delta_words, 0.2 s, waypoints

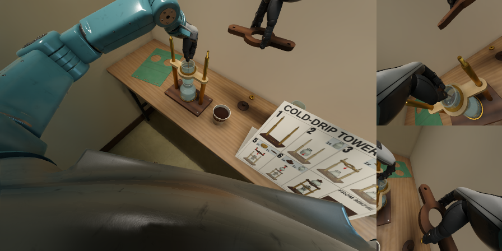R 223 228 431, 0 100 0, 1 0 100, 86, tips 14 -4 125, 21 98 127, 4 96 126. L 4 329 465, 0 100 1, -48 1 -88, 7, tips 15 -35 124, 21 -55 125, 4 -58 125. Base. Camera 1350, 0 90 44, 100 0 0

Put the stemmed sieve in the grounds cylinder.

R near 1 ccw 1 close 15t501519502i499494501m501492500 L down 18 tipaway 0 close 7t501490497i500504499m500505498 B500500500
